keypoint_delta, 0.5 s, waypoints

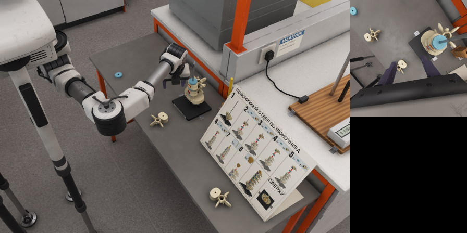R 0 988 1049, -4 95 30, 99 0 14, 65. Base. Camera 1171, 0 75 66, 100 -1 0

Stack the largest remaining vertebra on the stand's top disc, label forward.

R491533505503507406446507511 B500500500
